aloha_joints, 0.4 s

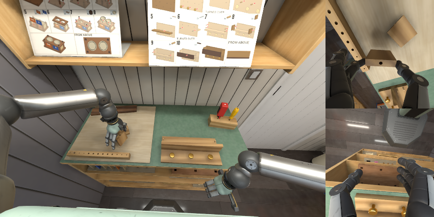R joints 43 66 -89 127 -63 -39 40, 261 -279 900, -1 0 -100, -20 98 1, 83, tips 0 -51 145, 23 50 147, 0 49 147, -23 50 147. L joints 86 48 -108 99 -70 -7 -65, 503 286 991, -1 2 -100, 90 -43 -1, 66, tips 0 45 145, 23 -80 144, 0 -39 146, -23 -79 144. Torso joints 920. Base. Head 2 47. Camera 135 3 1646, 68 3 -73, 4 -100 0
[1.493, 0.836, -1.885, 1.722, -1.227, -0.118, -1.142, 0.52, 0.000, 0.045, 0.145, 0.023, -0.080, 0.144, 0.000, -0.039, 0.146, -0.023, -0.079, 0.144, 0.750, 1.158, -1.558, 2.221, -1.104, -0.680, 0.693, 0.66, 0.000, -0.051, 0.145, 0.023, 0.050, 0.147, 0.000, 0.049, 0.147, -0.023, 0.050, 0.147, 0.920, 0.000, 0.000, 0.000, 0.040, 0.820]

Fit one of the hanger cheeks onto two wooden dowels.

[1.526, 0.577, -1.885, 1.679, -1.272, -0.091, -0.742, 0.41, 0.000, 0.030, 0.144, 0.023, -0.078, 0.145, 0.000, -0.018, 0.143, -0.023, -0.078, 0.145, 0.753, 1.161, -1.557, 2.229, -1.111, -0.679, 0.699, 0.66, 0.000, -0.051, 0.145, 0.023, 0.050, 0.147, 0.000, 0.050, 0.147, -0.023, 0.050, 0.147, 0.917, 0.000, 0.000, 0.000, 0.038, 0.820]
